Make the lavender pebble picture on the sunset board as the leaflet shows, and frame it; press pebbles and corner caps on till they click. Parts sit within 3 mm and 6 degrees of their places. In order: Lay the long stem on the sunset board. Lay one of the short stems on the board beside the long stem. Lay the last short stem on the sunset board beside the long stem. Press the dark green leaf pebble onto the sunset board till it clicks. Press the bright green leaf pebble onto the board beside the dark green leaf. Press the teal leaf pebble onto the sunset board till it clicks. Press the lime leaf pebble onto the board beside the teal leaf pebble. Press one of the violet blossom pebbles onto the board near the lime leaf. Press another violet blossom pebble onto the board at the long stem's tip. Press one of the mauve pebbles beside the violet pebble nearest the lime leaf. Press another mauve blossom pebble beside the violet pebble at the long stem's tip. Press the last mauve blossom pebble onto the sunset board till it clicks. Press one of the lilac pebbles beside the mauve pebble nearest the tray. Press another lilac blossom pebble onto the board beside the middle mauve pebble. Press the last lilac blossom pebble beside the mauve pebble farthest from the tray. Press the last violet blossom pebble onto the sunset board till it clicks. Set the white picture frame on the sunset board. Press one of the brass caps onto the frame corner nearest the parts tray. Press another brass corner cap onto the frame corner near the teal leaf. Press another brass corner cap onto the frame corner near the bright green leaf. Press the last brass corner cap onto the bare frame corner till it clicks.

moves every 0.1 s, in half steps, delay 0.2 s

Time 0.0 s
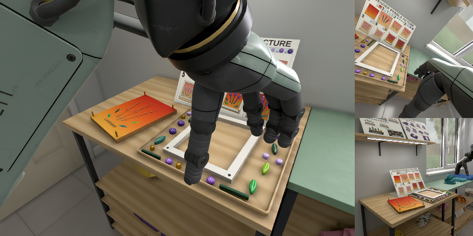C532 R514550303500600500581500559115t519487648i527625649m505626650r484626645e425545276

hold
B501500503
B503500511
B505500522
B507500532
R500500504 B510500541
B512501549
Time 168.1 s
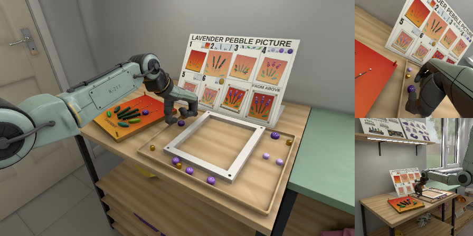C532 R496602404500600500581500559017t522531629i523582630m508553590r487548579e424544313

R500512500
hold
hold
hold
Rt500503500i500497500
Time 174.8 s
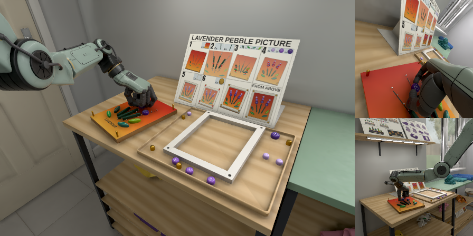C532 R457601432500600500597500475009t522536628i524574631m508554576r487551567e417530351

hold
R500498500
hold
hold
R500506500
R500512500
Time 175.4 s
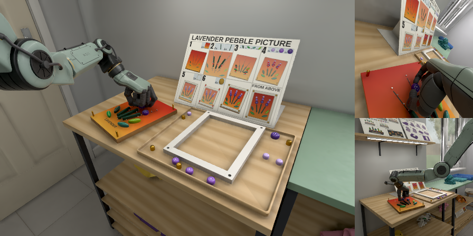C532 R457601432500600500597500475009t522536628i524574631m508554576r487551567e417530351

hold
hold
hold
Rt501505499i501493497
Rt500502500i500498499
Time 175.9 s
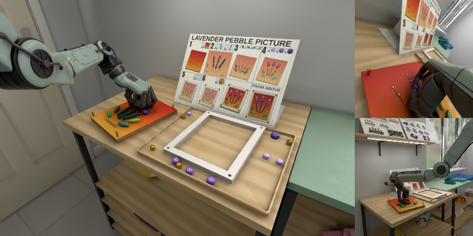C532 R457603432500600500597500475009t522536628i524574631m508554576r487551567e417530351

Rt500499500i500501500
hold
Rt500499499i500501500
hold
Rt500497500i500503500
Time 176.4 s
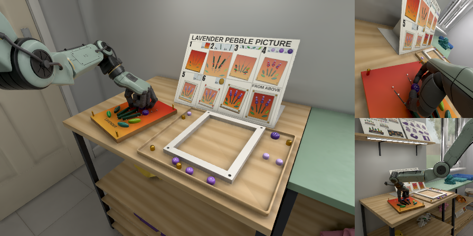C532 R457603432500600500597500475011t522535629i524576631m508554576r487551567e417530351

Rt500494501i499506499m500499504r500499504
Rm500499507r500497507
R500500500t500498500i499503500m500500507r500497508
Rm500500507r500499507
R500496500m499499506r500500505
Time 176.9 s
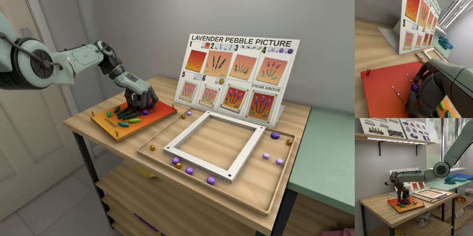C532 R457603432500600500597500475019t523530629i523581630m508553580r487550571e417530351

R500492500i500499500m499499505
R500488500t500501500m500500503r500500502
R500486500
R500488500t500501500
R500492500
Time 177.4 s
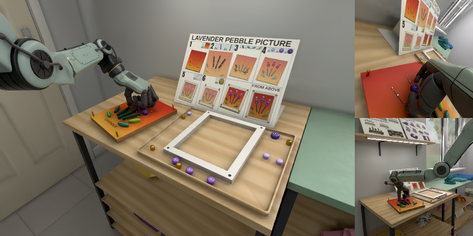C532 R457601432500600500597500475018t522530628i523581630m508552589r487548579e417530351

R500496500
R500498500
hold
hold
Rt500501500i500498500
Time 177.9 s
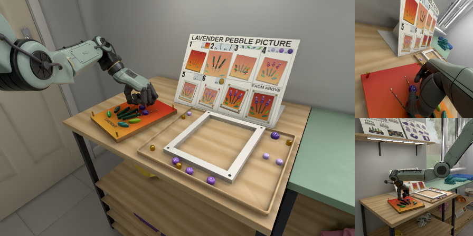C532 R457599432500600500597500475017t522531628i523581630m508553589r487548580e417530351

Rt500505500i501495500
hold
Ri501495500
Rt500502500i500495500
Ri500495500
Rt500502500i500495500
Rt500503500i501495500
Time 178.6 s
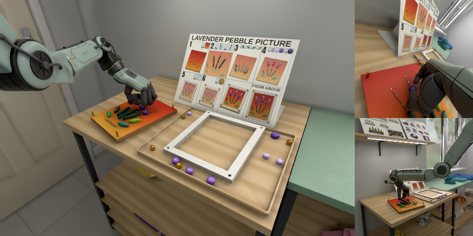C532 R457599432500600500597500475008t523536629i524573630m508553589r487548580e417530351

Rt500504500i501495500
Ri501495500
Rt500504500i500495500
Rt500504500i500496500
Rt500504500
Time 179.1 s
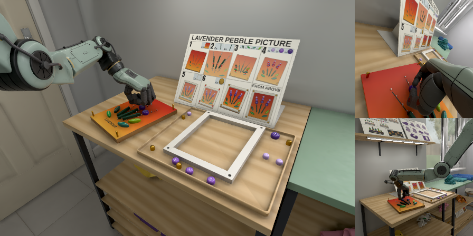C532 R457599432500600500597500475000t523540629i525566631m508553589r487548580e417530351

Rt500505500
R500498498t500505500
R497496494t500505500
R495494491t500502499i500497499
R497500494500500498500m500500497r500500497
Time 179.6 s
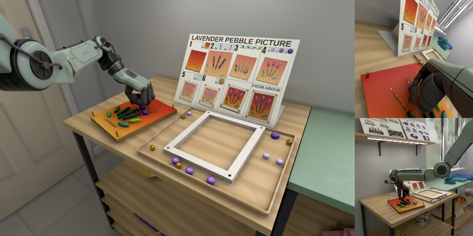C532 R457599432500600500597500475000t522547629i525563631m508553589r487548580e417530350

R500508498t500501498m500499496r500500496
R500514500m500500496
R500518500m500500496r500501497
R500524500t501506498i501495498
R498528500t502514493i502488493r500501498
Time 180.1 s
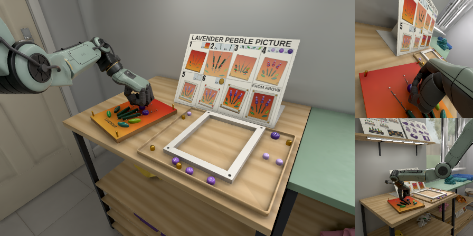C532 R457599431501600500597499475000t522547628i525562630m508552586r487548576e416531349

Rt504521488i504482488m500500497r500501497
Rt504521488m500500496r500501497
R500514500i503482489r500501497
R500502500m500500497r500501497
R500494500m500501497r500501497
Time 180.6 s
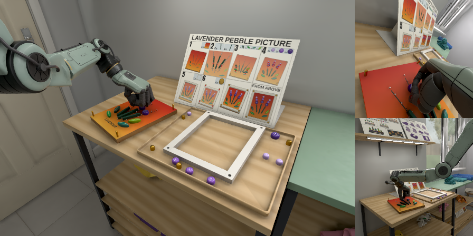C532 R457600431501600501597499475000t522548627i526561628m508553580r487550571e416531349

R500488500
R498486498m500501498
R498490498t504521487r500500499
R500496500
hold
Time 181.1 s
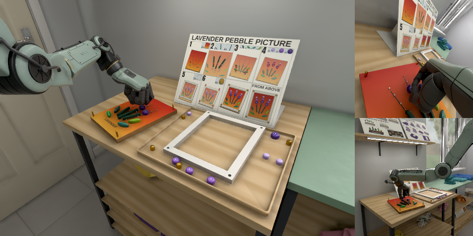C532 R457598430501600500597499475000t522548628i526561629m508554576r487551568e416531349

hold
Rt504520488
R500498500t503516490i503486490m500501497r500501498
Rt502511493i502490494r500501497
R500500500t502507495i502494496m500501497
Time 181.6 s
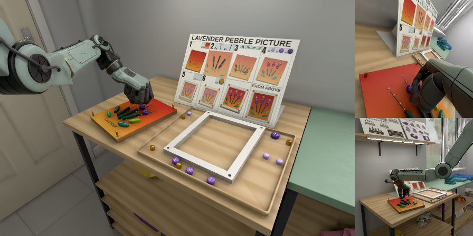C532 R457597431501600500597499475000t522549628i526561629m508554576r487551567e416531349

Rt501502498i501499499m500501497r499501497
Rt501499499i500502500m500500499r499501500
Rt500499500i499503501m500499504r500499503
R500498500t500499500m500498507r500499505
R500490500t500500499i500499500m500498508r501498506
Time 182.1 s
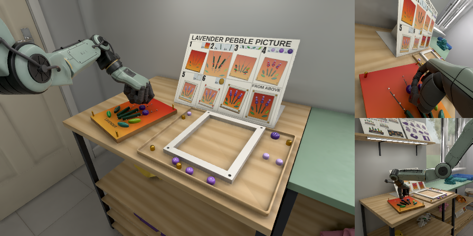C532 R457597431501600500597499475000t522547628i526563630m508555571r486552565e416531349

R502482496500500502500t501505497i501495497
R507478487500502502500t501508496i501493496m500500501r500500501
R515480473t501506498i500495498m500501497r500501498
R522484460502504502500t500500501i499500500r500501497
R532488447502506504500t500498501i499502501r500500499
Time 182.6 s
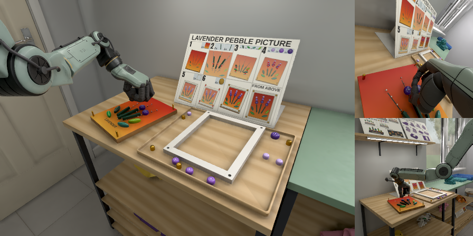C532 R458593429500600500597500475000t522549626i528562629m508553580r487551570e417533346

R540490432500506504500m500499502r500499501
R547492419500508504500m500499503r500499503
R550492411502510504500t500501499i500498499m500499504r500499503
R552492407502510504500t501502499m500501500r500500501
R555494405500510504500i500498499m500501498r500501498
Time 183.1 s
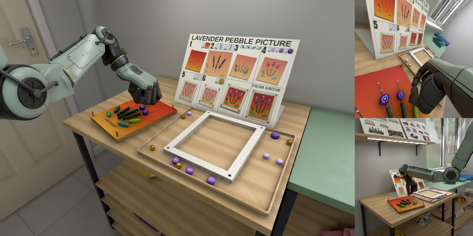C532 R468590410496600502595504469000t522547628i526564630m508553580r487550571e420540329

R555496405500510504500m500501497
R555498405500510504500t500500501i499500500m500499500r500500499
R555500405500510504500i499500500m500499502r500499502
R555502405502510504500i500499500m500499503
R555502405502510502500t501501500r500499502
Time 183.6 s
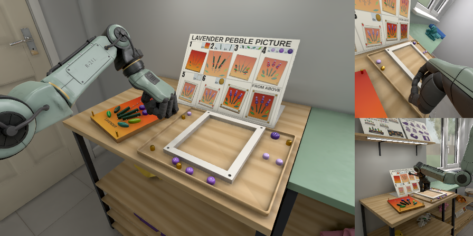C532 R483588384491600504591510460000t522547628i526563630m508553579r487551570e420545313

R553504405500510502500t501503499i501497499r500500501
R553508405498510500500i500498499m500501498r500501499
R555510405498510498500t500501499i500499499m500500499r500501499
R552512407498510498500m500500501r500500501
R548516413498510500500
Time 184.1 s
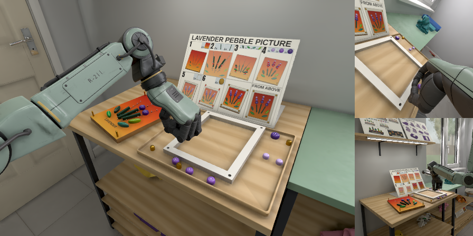C532 R498590357489599507587513452000t522547628i526562630m508553580r487550571e418546302

R542520424498508498500t500501500i500499500
R535524441498506498500
R524528460498504498500m500500501
R515526477498504498500
R507520489
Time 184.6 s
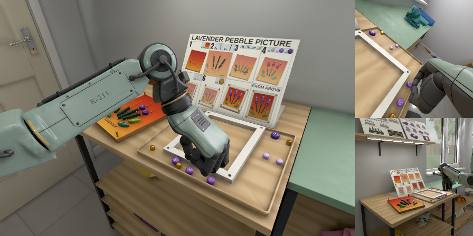C532 R509595336489599508583514446000t522547628i526563630m508553581r487550573e416546299

R502512496
R500506498
R500504500
hold
hold
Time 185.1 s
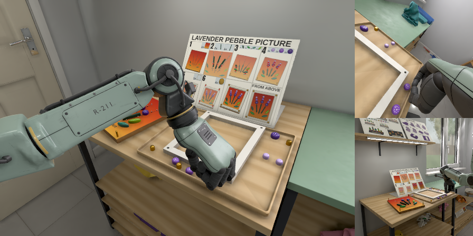C532 R511599334490599507582512444000t522547628i526563630m508553582r487550573e416546298

R507504509i500498499
R512506515t501500500i500501500m500500501r500499501
R513504513t500493501i499508500m500500504r500499504
R509502507t500488501i498515500m499500506r500499506
R504502502t500488502i498514500m499500506r500499506
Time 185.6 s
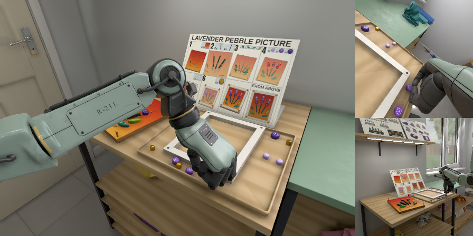C532 R513600336490599507582512444000t522547628i525564631m508553583r487549573e418546300

Rt500493500m500500503
R498502500
R498504500
R500506500
R500508500
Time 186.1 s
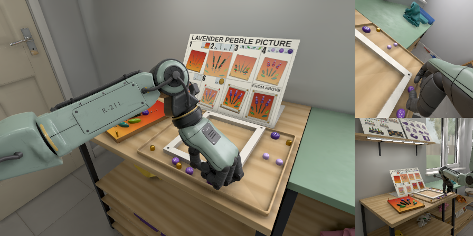C532 R513601336490599507582512445013t522534629i523579630m508553589r487548580e419546300

R500514500
R500520500
R500518500
R500512500
hold
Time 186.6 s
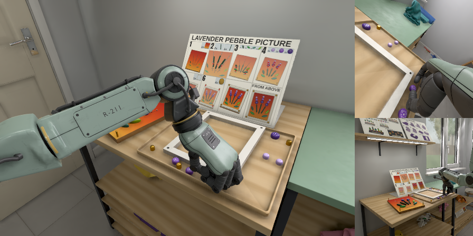C532 R513604336490599507582512444013t522534629i523579630m508553589r487548580e419546300

hold
hold
Rt500503500i500497500
Rt500505500i500495500
hold
Ri501495500
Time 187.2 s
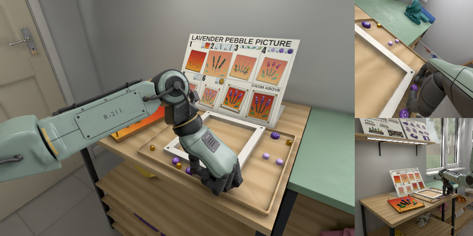C532 R513605336490599507582512444012t522534629i523579630m508553589r487548580e419546300

Ri501495500
Rt500497500i500499500
Rt501500499i500498499m500500499r500500499
Rt501502498i500498498m500500496r500500496
R500498500t501504498i501496498
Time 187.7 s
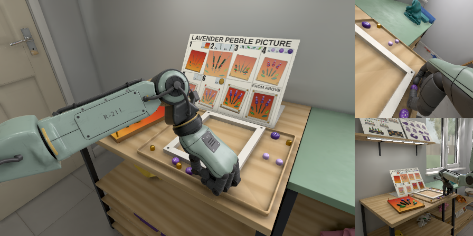C532 R513605336490599507582512444007t522537629i524573631m508553589r487548580e419546300

R500496500m500500496r500500496
R500490500m500500496r500500497
R500484500m500500496r500500497
R498478502m500500496r500500497
R498470504m500500496r500501497
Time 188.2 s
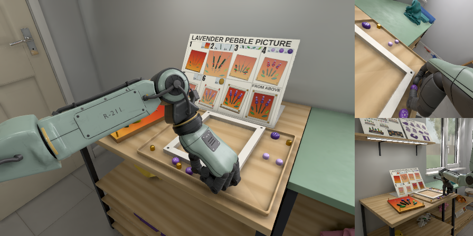C532 R513604336490599507582512444007t522537628i524572630m508553583r487548575e419546300

R495462511
R487456523
R477460542498498500500m500501499r500501498
R467470565
R457480582500498502500
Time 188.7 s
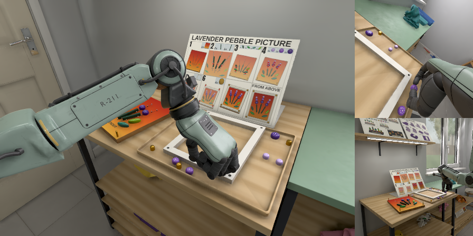C532 R511594340490599507582512445007t522537628i524572630m508553578r487549571e419546301

R451486595502496502500
R447490601
R447492603500496502500
R447496603
R447496603502498502500
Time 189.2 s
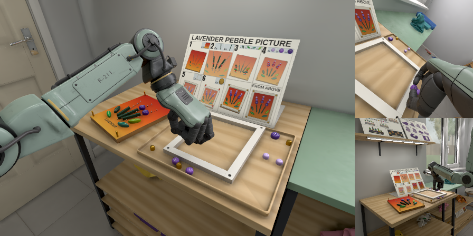C532 R500589362491599506584511446007t522537628i524572630m508554577r487550569e422545308

R447500603502496502500
R447504603
R447506603502496502500
R447506601
R449508597502498500500
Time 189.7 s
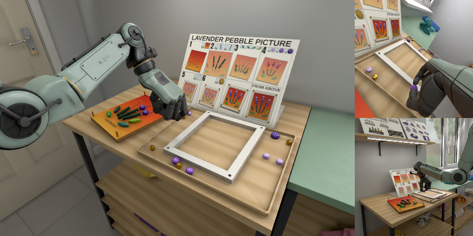C532 R483589394490599505585511449007t522537628i524572630m508554577r487550569e425540327

R452512589502496500500
R460514574
R469514559
R479512542
R487512527
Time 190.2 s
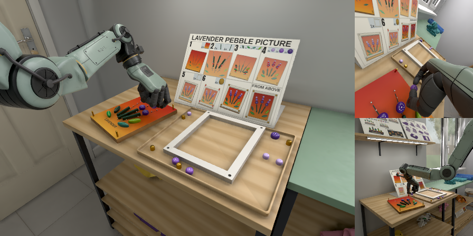C532 R471592416490599505587511451007t522537628i524572630m508554577r487550569e424534342

R492510515
R495506508
R498504502500498500500
R500502500
hold
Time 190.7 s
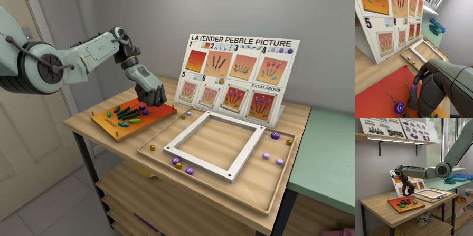C532 R467595423490599506587512451007t522537628i524572630m508554577r487550569e424531348

hold
R500506500502500500500
R498512500
R498518500
R500520500
R500520500
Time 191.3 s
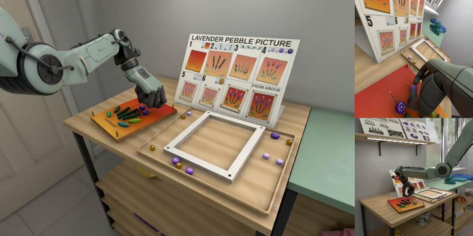C532 R467597423490599506587512452007t522537628i524572630m508554577r487550569e424531347

R500514500
R500508500
hold
hold
hold
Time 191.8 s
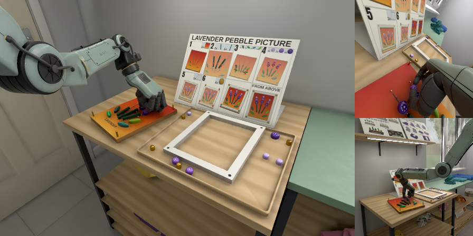C532 R467601423490599506587512452007t523537628i524572630m508554577r487550569e424531348

R500504500t500504499i500495498m500500501r500501500
R500508500t500508497i501492496
R498514500t501510496i502490495m500500499
R498522500r500501499
R498526498
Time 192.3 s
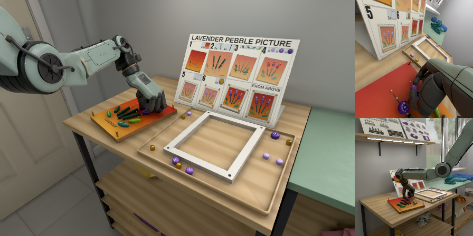C532 R467602424490599507587512452007t522537628i524572630m508554578r487551569e424531348

R498526500m500500499
R498528500498500502500
R500526500
R500514500
R498504498
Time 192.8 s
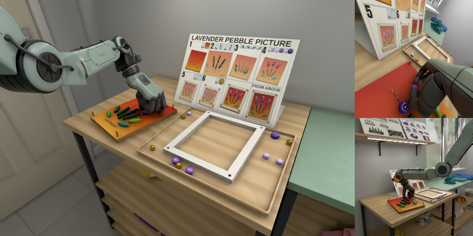C532 R467602424490599507587512452007t522538627i524573629m508554576r487552568e424530349

R498500500
R498496500
R498496500
hold
hold
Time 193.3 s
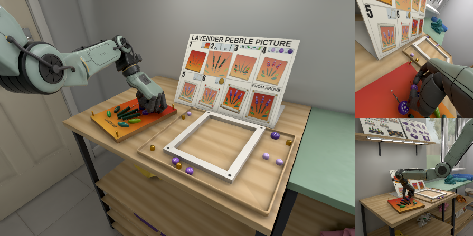C532 R467602424489599506587512452007t522538628i525573631m508554576r487552568e424531348

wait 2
Rt501505498i501494498
R498500500t499500500i500499500
Rt500499500i500501500
hold
Rt500498500i500502500
Rt500498500
Rt500496500i499505500
Rt500497500m500499502r500499502
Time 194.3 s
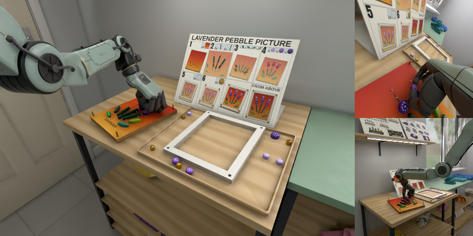C532 R467602424489599506587512452009t522537628i525575631m508554576r487552568e424531348

R502496500m500499507r500498506
R502494500r500499506
R500486500m500500507r500499507
R500478498m500500507r500499506
R503470490502500502500
